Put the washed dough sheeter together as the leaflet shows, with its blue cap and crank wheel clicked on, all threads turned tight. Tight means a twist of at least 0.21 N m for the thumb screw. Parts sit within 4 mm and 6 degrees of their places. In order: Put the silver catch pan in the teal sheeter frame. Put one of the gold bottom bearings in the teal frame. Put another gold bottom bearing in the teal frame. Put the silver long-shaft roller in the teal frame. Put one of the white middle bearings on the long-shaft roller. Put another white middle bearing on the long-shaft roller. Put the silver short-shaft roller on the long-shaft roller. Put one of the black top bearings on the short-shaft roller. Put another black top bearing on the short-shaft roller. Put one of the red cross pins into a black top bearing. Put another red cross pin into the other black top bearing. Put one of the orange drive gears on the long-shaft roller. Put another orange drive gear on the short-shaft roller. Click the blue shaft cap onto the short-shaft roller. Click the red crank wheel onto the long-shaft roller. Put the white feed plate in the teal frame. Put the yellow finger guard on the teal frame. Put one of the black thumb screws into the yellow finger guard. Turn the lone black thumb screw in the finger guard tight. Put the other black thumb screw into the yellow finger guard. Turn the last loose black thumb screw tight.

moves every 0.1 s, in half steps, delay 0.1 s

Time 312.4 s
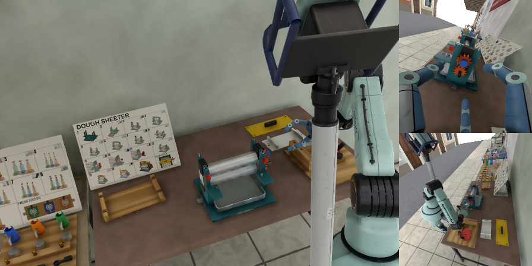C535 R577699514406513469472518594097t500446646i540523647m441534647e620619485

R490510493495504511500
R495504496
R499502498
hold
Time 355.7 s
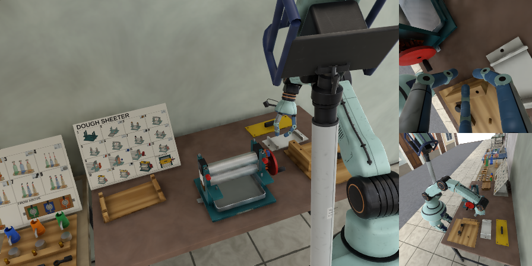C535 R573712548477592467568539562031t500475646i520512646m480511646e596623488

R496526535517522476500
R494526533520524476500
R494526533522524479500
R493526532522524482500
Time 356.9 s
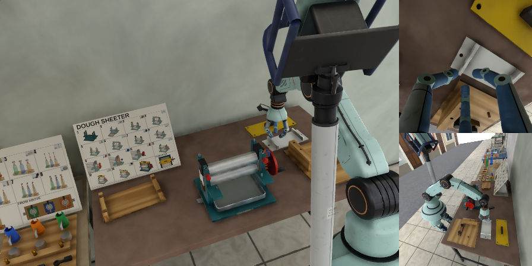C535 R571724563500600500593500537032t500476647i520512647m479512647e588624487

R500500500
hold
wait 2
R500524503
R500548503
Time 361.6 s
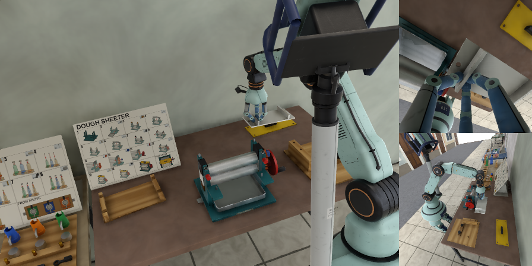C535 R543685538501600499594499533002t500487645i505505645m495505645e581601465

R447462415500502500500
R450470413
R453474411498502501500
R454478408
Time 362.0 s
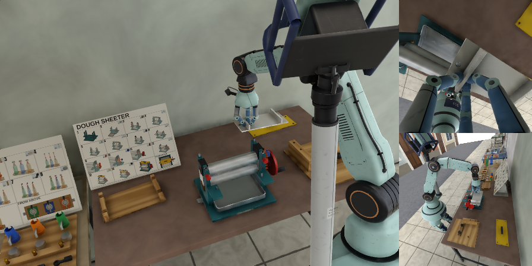C535 R531677519501600500595499532002t500487645i505505645m495505645e580593453

R456484408500502500500
R458490404
R462494402
R466498401
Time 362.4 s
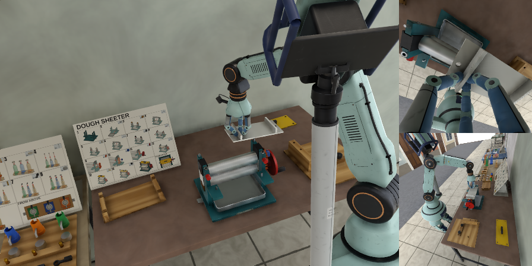C535 R522674499500600500595500531002t500487645i505505645m495505645e582587442

R469504399
R472510399
R476516401
R478526400
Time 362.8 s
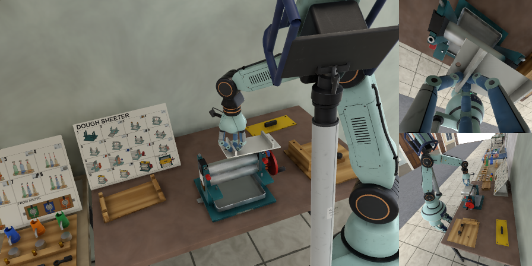C535 R515676477500600500595500531002t500487645i505505645m495505645e584584434

R480536404
R485548410
R488558422
R492570451
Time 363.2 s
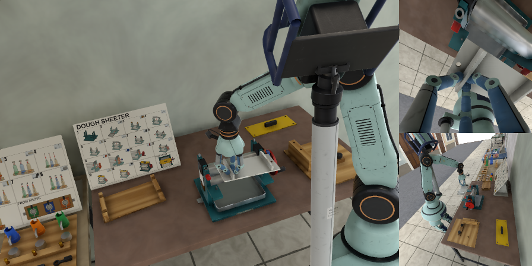C535 R511685456500600500595500531002t500487645i505505645m495505645e584582430

R493572480
R497554495
R499530498
R500512500
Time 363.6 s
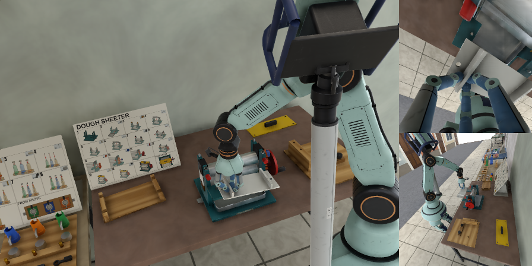C535 R509698452500600500595500531002t500488645i505505645m495505645e577585431

hold
hold
hold
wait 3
R490516514504498492500
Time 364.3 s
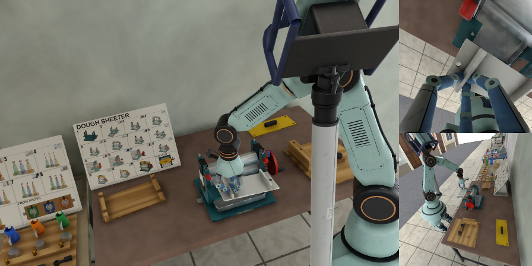C535 R509699452500600500595500531002t500488645i505505645m495505645e577585431

R483530527508496484500
R480524537
R484510539502498496500
R489502540
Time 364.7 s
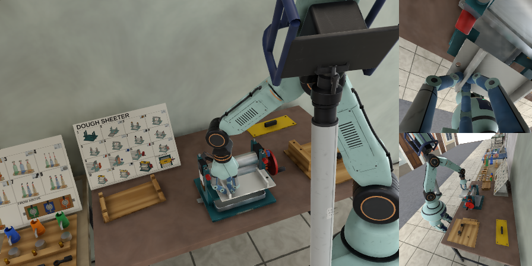C535 R507703457507600503594492532002t500488645i505505645m495505645e569589434

R488502538
R490508527
R494512516
R497514507
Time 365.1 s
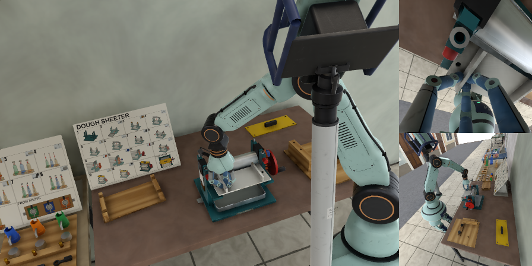C535 R504705464507600503594492533002t500488645i505505645m495505645e566592437

R500514503
R500516500
R500516500
R500510500
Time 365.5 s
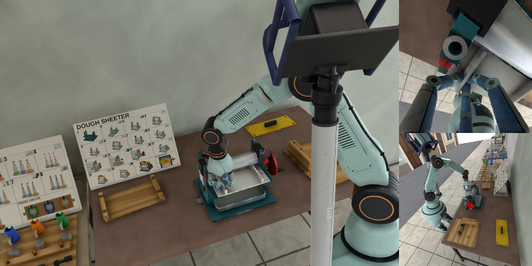C535 R504708465507600503594492533002t500488645i505505645m495505645e564593438

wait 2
R500502500t500516491i481488485m519488485
R500500500t500501500i499500500m501500500
Rt500498500i502501500m498501500
Rt500496500i503501500m497501500
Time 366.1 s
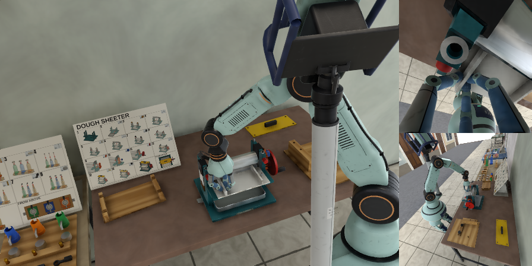C535 R504709465507600503594492533004t500487646i505506645m494506646e564594439

Rt500490500i511505500m489505500
Rt500485500i515506501m487506500
Rt500485500i513505501m488505500
Rt500487501
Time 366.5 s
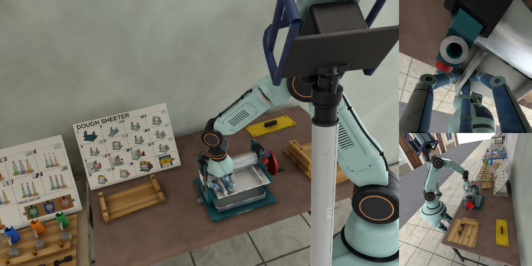C535 R504709465507600503594492533023t500478645i515510646m485510646e564594439

Rt500491501
hold
Rt500496502m499500501
Rt500498502
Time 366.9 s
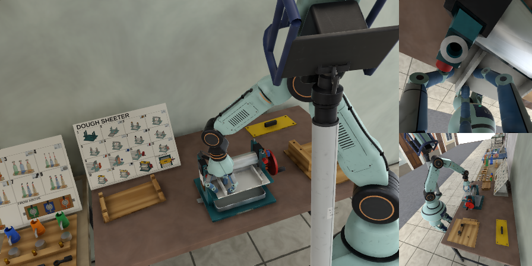C535 R504709465507600503594492533040t500467646i522513646m478513646e564593439

Rt500499502
Rt500500502
hold
Rt500500501
Rt500501500
hold
Rt500502500
hold
Rt500502500
Rt500502500
Rt500502500
R503504500t500502500
R503502500t500502500
R501500502
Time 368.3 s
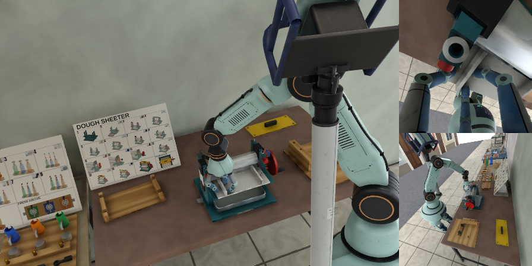C535 R504709465507600503594493533038t500471647i522513646m477513647e564593438

R500498500
R500496500
R500494500t500502500
R500492500
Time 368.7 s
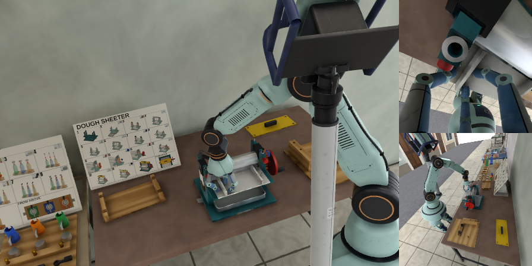C535 R504708466507600503594492533037t500472647i522513646m477513647e564593438

R500494500
R500496500
hold
hold
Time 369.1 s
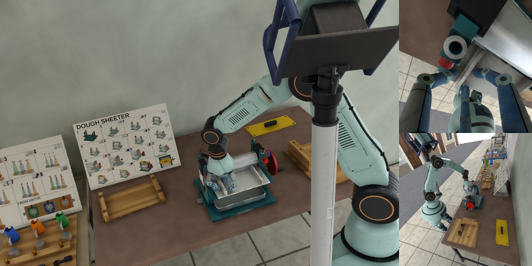C535 R504707466507600503594492533035t500474647i522513646m477513647e565593438

hold
R503476498t500496500i504502501m497502500
R504450495
R505428487500498500500i503502500
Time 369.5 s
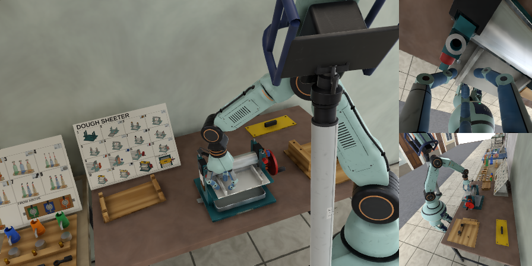C535 R504705465507600503594492533037t500473647i523513647m477513647e566592438

R503420488499494498500
R495428521497484500500
R488446563494474499500
R490470589494468499500
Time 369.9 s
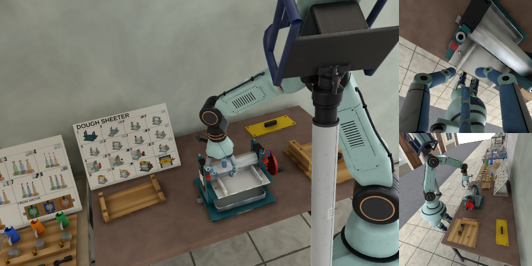C535 R504687467507600503591493541043t500470647i526515647m475515647e572588434

R494490598494466499500
R501506600494464499500
R505512603496464501500
R512518602498466501500
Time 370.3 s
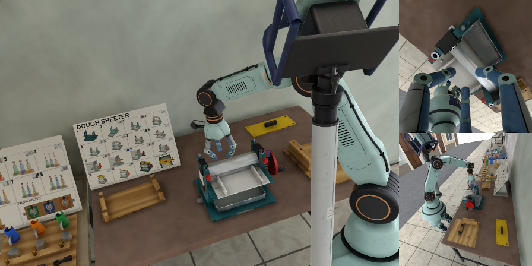C535 R504686488507600500577495563043t500470647i526515647m475515647e568593443

R516522602498466501500
R522526600497466502500
R528528598497466502500
R533530594500466503500
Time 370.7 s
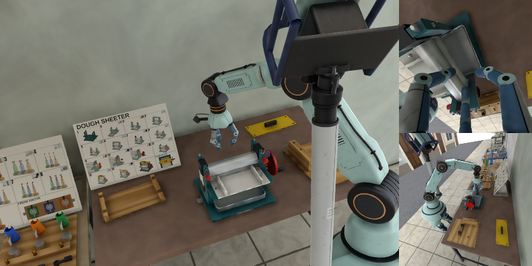C535 R508691511506600498558498581043t500470647i526515647m475515647e565601454

R536532592500468503500
R541532589500468503500
R546534588500468503500
R551534584500470503500
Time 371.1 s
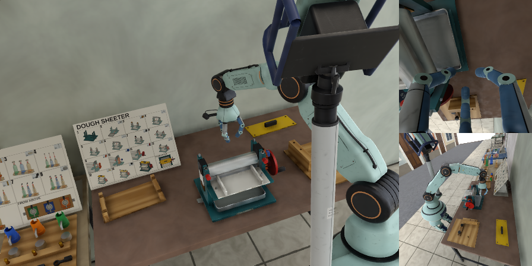C535 R516697531505600498537500593043t500470647i526515647m475515647e565610465

R555534584500470503500
R557534580500468503500
R560536577500468503500
R565538574502470503500
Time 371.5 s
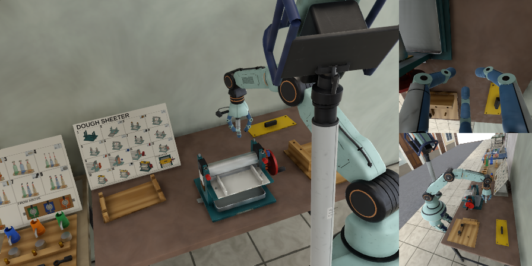C535 R529705548504600498514502599043t500470647i526515647m475515647e568619476

R568538571502470503500
R571536568501470502500
R574536565501470502500
R576538561502470503500
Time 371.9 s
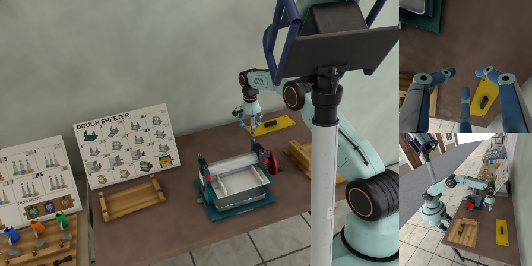C535 R544713564502600498491502600043t500470647i526515647m475515647e574630485

R578538557502470503500
R580538553502470503500
R577534548504474502500
R548522529503484500500
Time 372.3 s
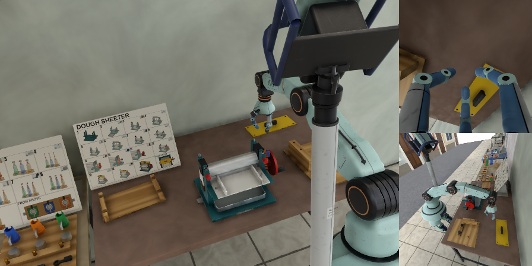C535 R561721576500600499469501595043t500470647i526515647m475515647e582641493

hold
R500500500
hold
hold
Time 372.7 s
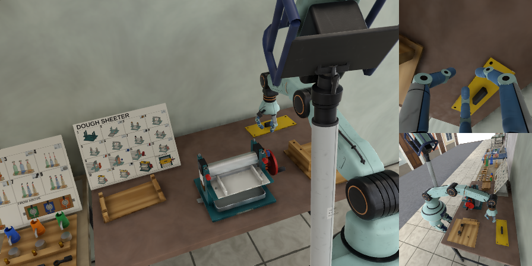C535 R565723578500600500464500593043t500470647i526515647m475515647e585645495

B508496500
B521488500
B535481500
B543476500
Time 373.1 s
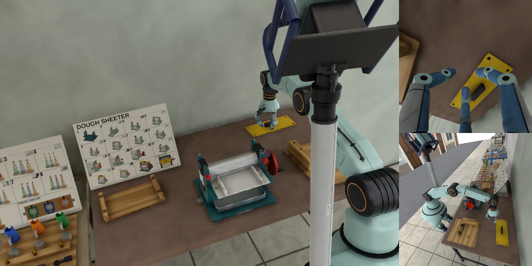C535 R566722584500600501464499593043t500470647i526515647m475515647e586644499

B545475500
B540478500
B530484500
B516491500
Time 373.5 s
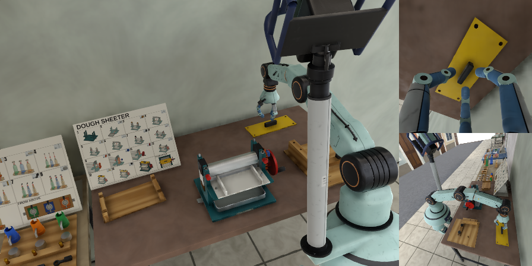C535 R570723604500600500464500593043t500470647i526515647m475515647e590644520

hold
hold
hold
hold
